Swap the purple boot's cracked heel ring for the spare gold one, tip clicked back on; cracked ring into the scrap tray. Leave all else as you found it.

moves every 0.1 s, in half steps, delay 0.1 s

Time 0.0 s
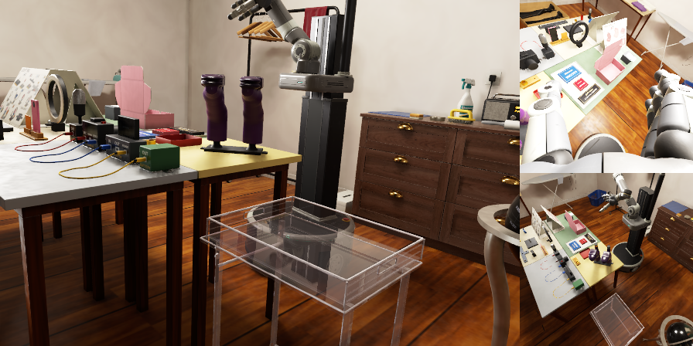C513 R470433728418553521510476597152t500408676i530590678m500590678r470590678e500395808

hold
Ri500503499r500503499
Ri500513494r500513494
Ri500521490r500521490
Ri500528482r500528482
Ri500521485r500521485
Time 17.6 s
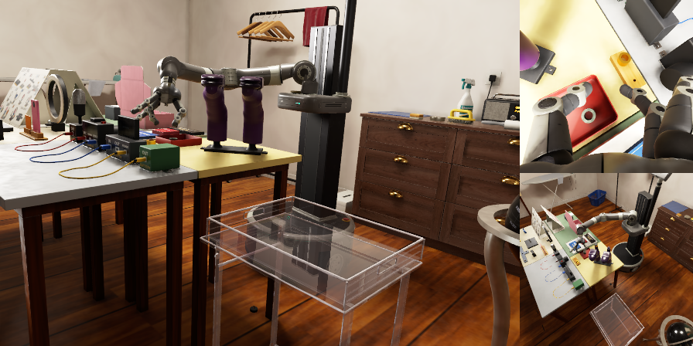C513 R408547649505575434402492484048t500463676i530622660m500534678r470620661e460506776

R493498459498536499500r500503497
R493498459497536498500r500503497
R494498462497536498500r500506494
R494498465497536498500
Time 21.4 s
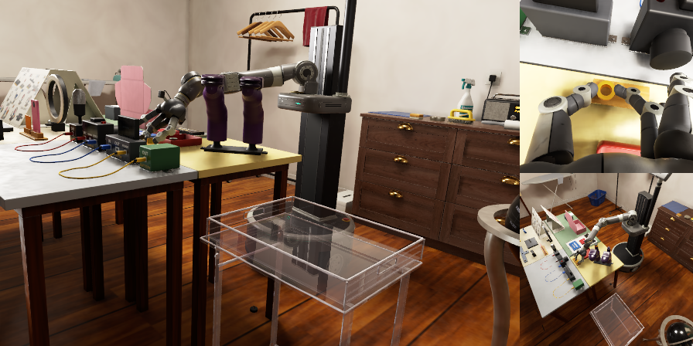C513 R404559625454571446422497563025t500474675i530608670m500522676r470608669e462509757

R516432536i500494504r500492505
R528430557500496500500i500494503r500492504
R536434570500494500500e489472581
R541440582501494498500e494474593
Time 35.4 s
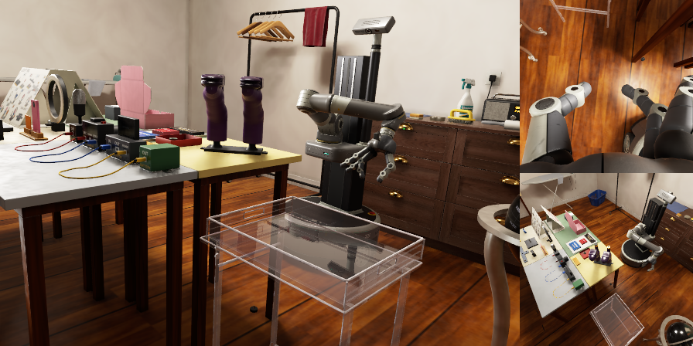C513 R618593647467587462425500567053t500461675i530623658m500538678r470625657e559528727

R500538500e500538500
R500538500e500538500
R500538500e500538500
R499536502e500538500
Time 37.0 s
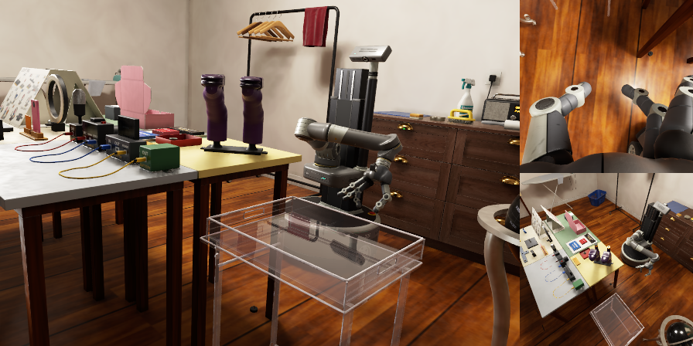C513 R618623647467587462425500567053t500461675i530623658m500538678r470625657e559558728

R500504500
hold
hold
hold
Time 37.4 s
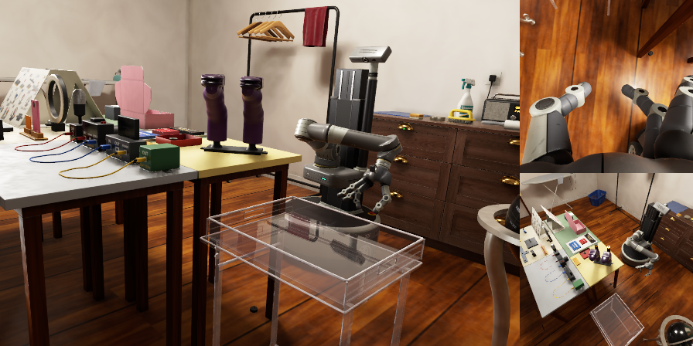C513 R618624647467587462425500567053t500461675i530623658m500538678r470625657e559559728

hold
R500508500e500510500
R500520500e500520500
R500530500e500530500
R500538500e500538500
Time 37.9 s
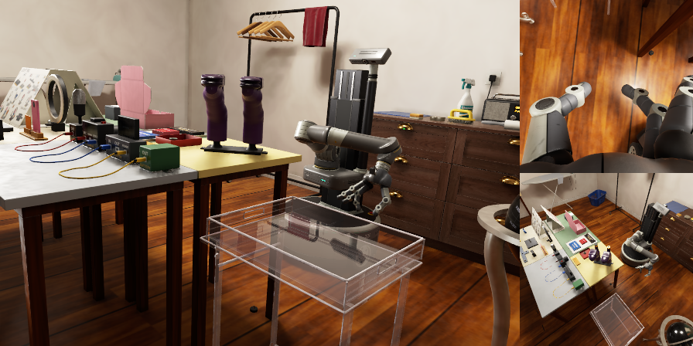C513 R618628647467587462425500567053t500461675i530623658m500538678r470625657e559563728

R500548500e498546499
R500550500e498546499
R500544500e500542500
R500542500e500542500
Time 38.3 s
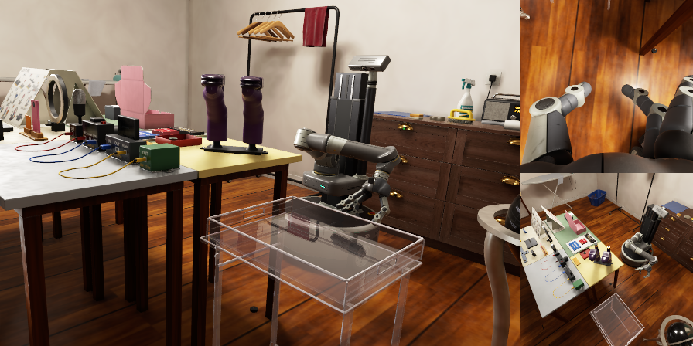C513 R618637647467587462425500567053t500461675i530623658m500538678r470625657e559570727

R500542500e500542500
R499542502e500542500
R499542502e500542500
R500538500e500540500
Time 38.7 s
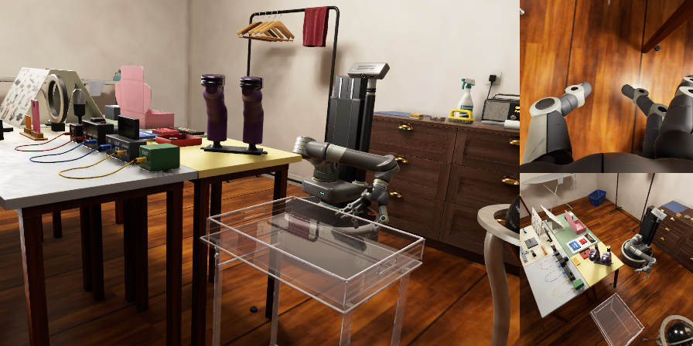C513 R618647647467587462425500567053t500461675i530623658m500538678r470625657e559580727

R500538500e500540500
R500540500e500540500
R500542500e500540500
R500538500e500540500
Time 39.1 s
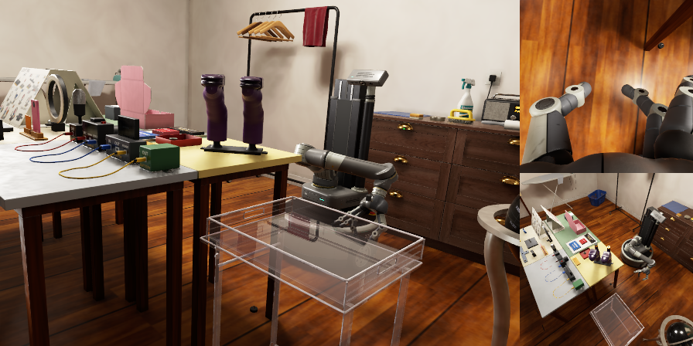C513 R618657647467587462425500567053t500461675i530623658m500538678r470625657e559591727

R500540500e500540500
R500540500e500540500
R500538500e500540500
R500536500e500540500
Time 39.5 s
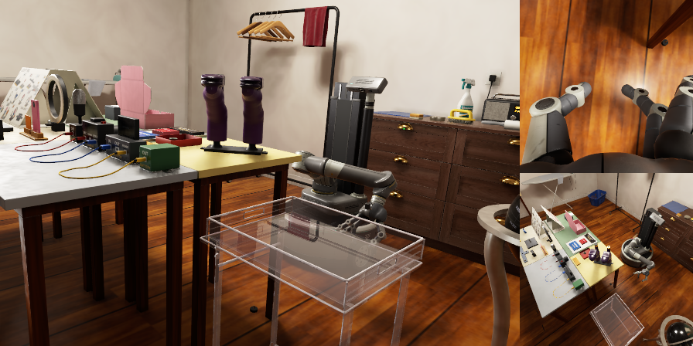C513 R618664647467587462425500567053t500461675i530623658m500538678r470625657e559598727

R500534500e500538500
R500526500e501532503
R500516500e501520503
hold
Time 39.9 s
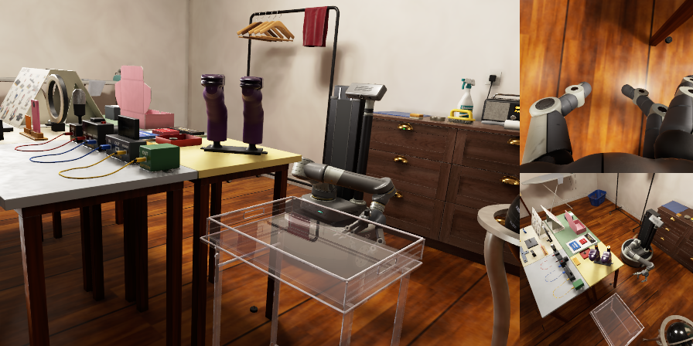C513 R618671647467587462425500567053t500461675i530623658m500538678r470625657e559606728

hold
hold
hold
hold
R481510505499494502500
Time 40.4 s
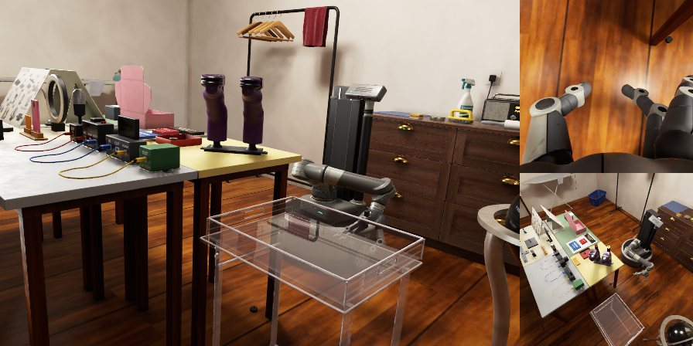C513 R618671647467587462425500567053t500461675i530623658m500538678r470625657e559606728

R457520513496488503500
R433532518495484504500
R419540522494480503500
R409546525493478505500e403536563
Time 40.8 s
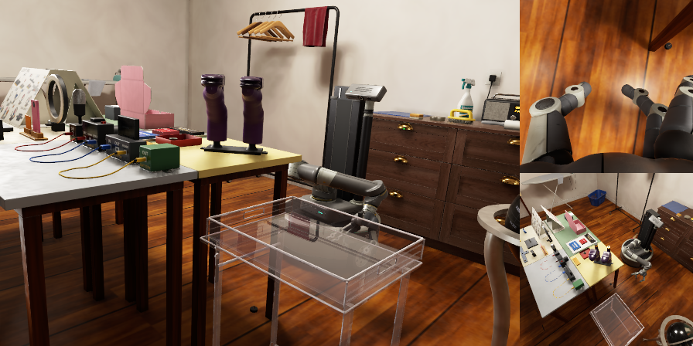C513 R610675649468585458421500561054t500461675i530623658m500538678r470625657e550608733

R407548528493478505500
R406548530494478503500
R405546532494480503500
R405548532494482503500
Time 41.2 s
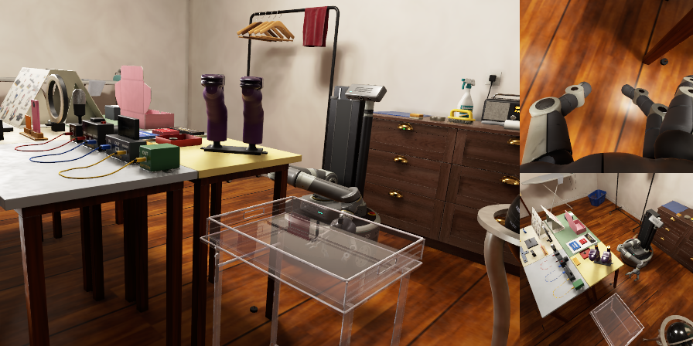C513 R589685655474581448411501546054t500461675i530623658m500538678r470625657e529616748

R406546530496480503500e430548598
R405546527496480503500
R402546524495480502500
R401546523495478502500
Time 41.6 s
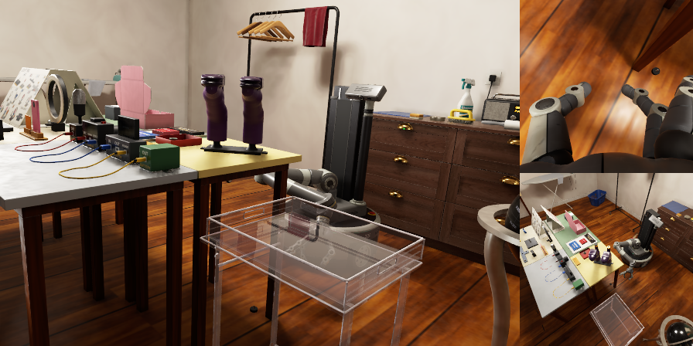C513 R566697661481578440405500530054t500461675i530623658m500538678r470625657e510629776

R400544520496478500500
R399542517497478501500
R398540515497478501500
R397538512500478500500
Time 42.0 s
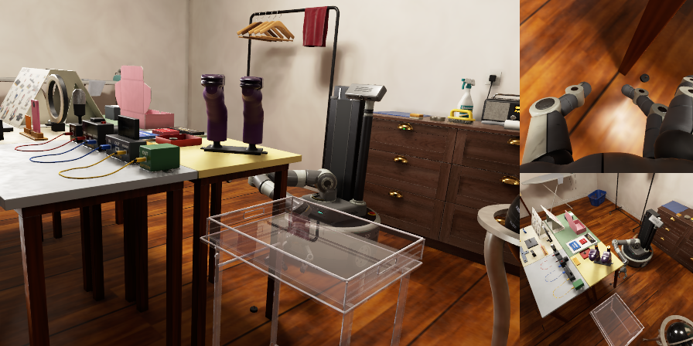C513 R544706665491576436401500513054t500461675i530623658m500538678r470625657e504637798

R397538509501478498500
R394536505503478499500e497512535
R397536500504480500500e498512515
R409540491504482500500e500518491
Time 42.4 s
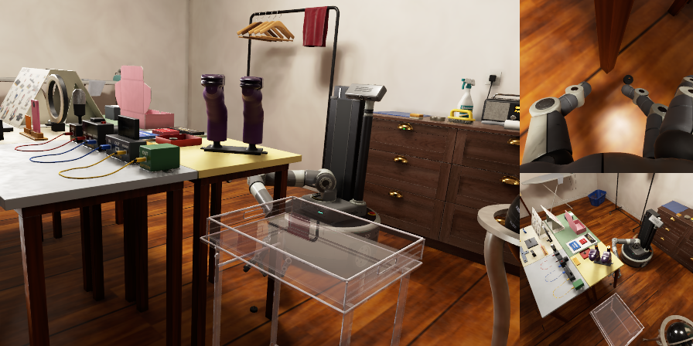C513 R521715667503577437400500496054t500461675i530623658m500538678r470625657e504640805

R427544480504484500500e502532476
R455542475502490501500
R481534476
R497518485501500503500
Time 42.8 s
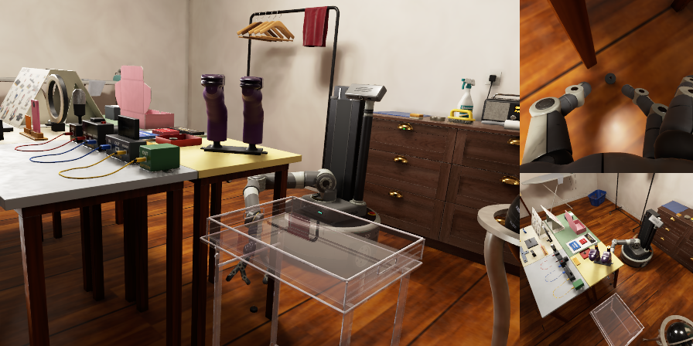C513 R508724662509579439401501486054t500461675i530623658m500538678r470625657e504647800

R501504494
hold
R500500500
Rt500499501
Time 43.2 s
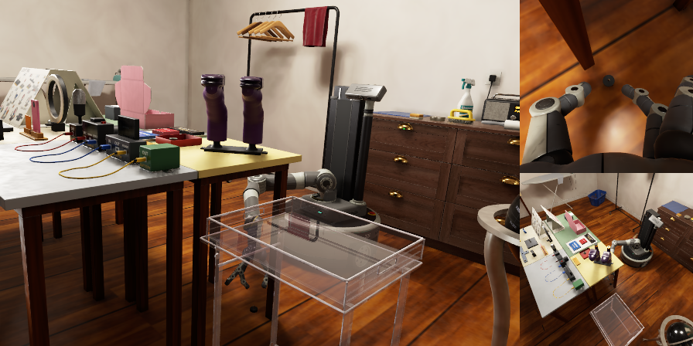C513 R508725661508579439401500486054t500461675i530623658m500538678r470625657e504647799

Rt500492503m500507502
Rt500474506m500525505
Rt500458503m500539503
Rt500454498m500544498
Rt500467496m500532496
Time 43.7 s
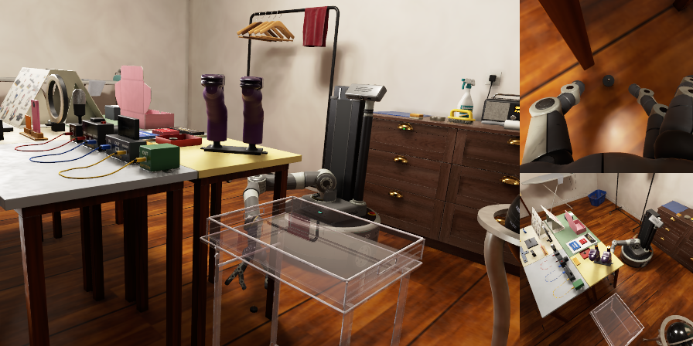C513 R508725661508579439401500486094t500441681i530623658m500559683r470625657e504647799

hold
Rt500491497m500506498
Rt500496498
Rt500502499m500496500
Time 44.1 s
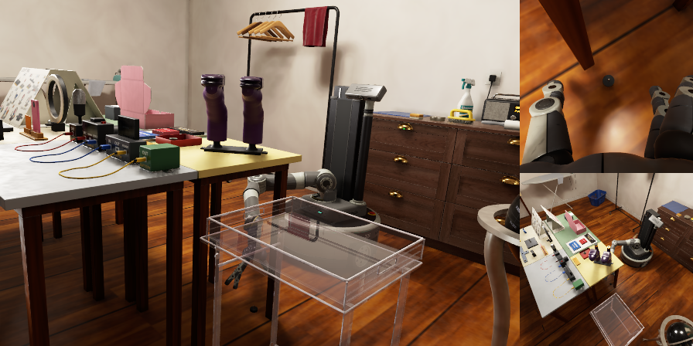C513 R508725661508579439401500486152t500409677i530623658m500590679r470625657e504647799

R497506494506500501500t500511499m500489499
R493512487514500503500m500489500
R491518479521498503500t500510499m500490499
R489524474528498504500t500508499m500489499
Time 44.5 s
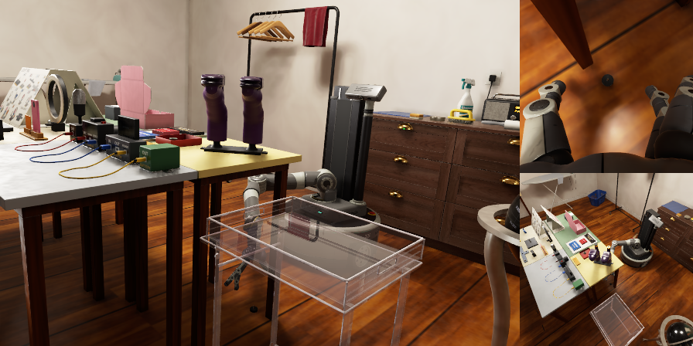C513 R507727659508582443401500486140t500417677i530623658m500580678r470625657e505645794

R489526471531500506500t500508500m500489500
R489524471532500508500t500507500m500488500
R489522474532500508500t500507500m500487500
R491518475530500508500t500507500m500488500
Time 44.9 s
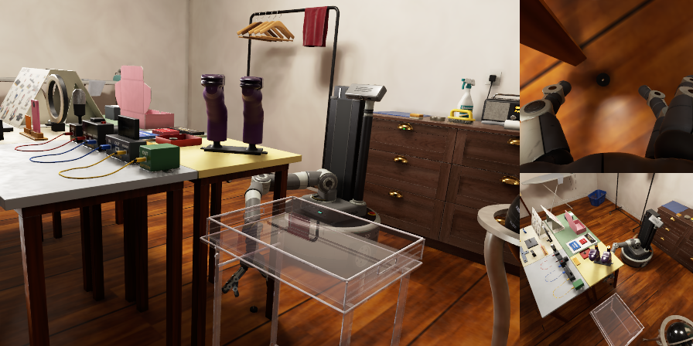C513 R504734653504594465401499485117t500426676i530623658m500566678r470625657e513639768

R497514480527500506500t500507500m500488500
R504512489524498506500t500508499m500488500
R512510500519498506500t500509500m500488498
R518506505518498505500t500509500m500488493
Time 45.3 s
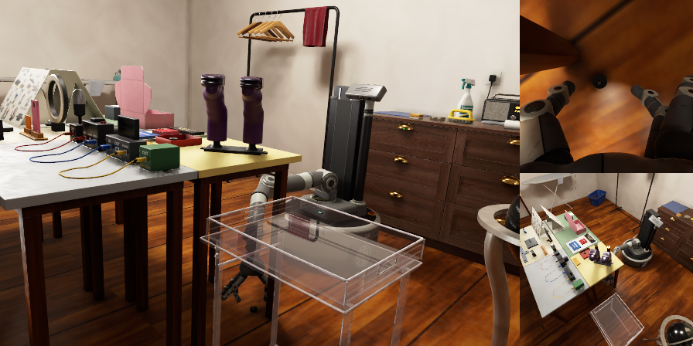C513 R504737650501598483401499484097t500433676i530623658m500554678r470625657e520639755

R518510501513498505500t500510500m500488487
R513514493508498502500t500510500m500488484e517514477
R507512495t500510500m500496493
Rt500509498m500496494
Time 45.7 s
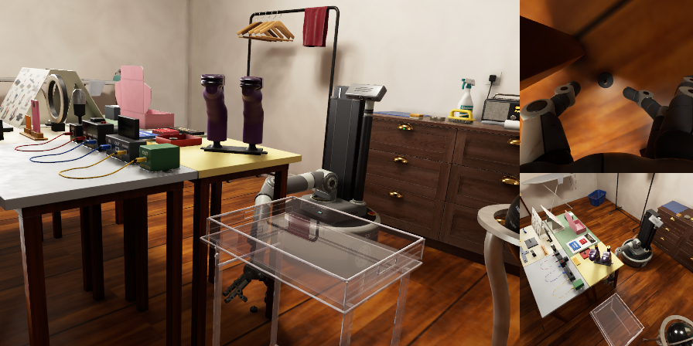C513 R507739650499600493402498482068t500444676i530623658m500535664r470625657e525640748

Rt500511491
Rt500512487
Rt500513484
Rt500509492i500501499m500497499
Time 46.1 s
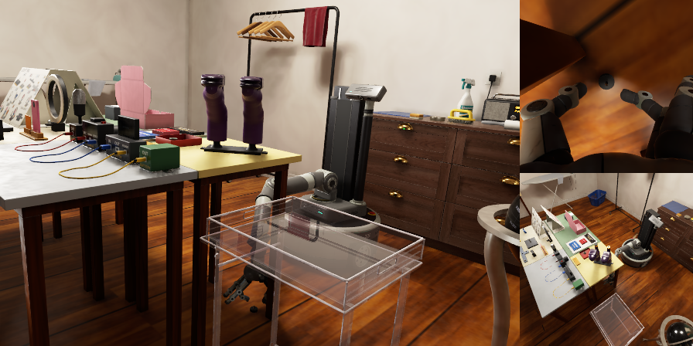C513 R508739650499600493402498482054t500456670i530623658m500533660r470625657e525640748

Rt500506502i500498501m500490497r500496503
Rt500495506i500501499m500501500r500499500
R500502500t500498500m500503501r500501499
R499516497t500500495
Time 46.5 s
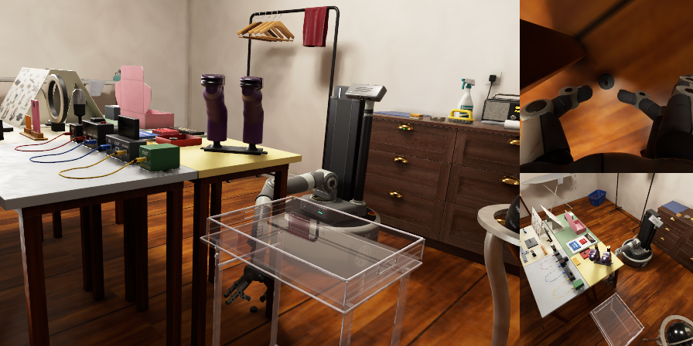C513 R508739650499600493402497482043t500463665i530620661m500529659r470622659e525640748

R497530496499500502500i500505496
R499540497t500502496
R499538497
R501534498i500501499
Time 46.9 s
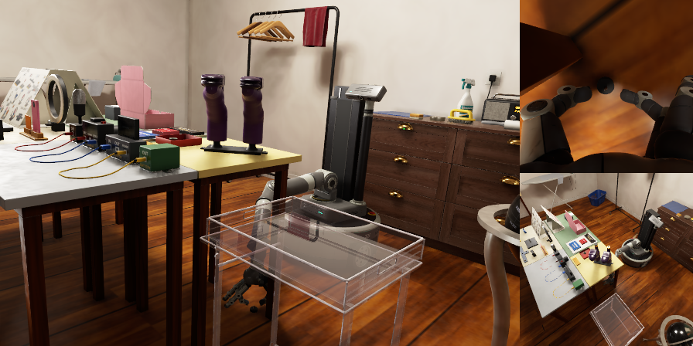C513 R507746650498600492402497482045t500465659i530624657m500533660r470625656e527645746

R498524499
R500518500
R500512500
hold
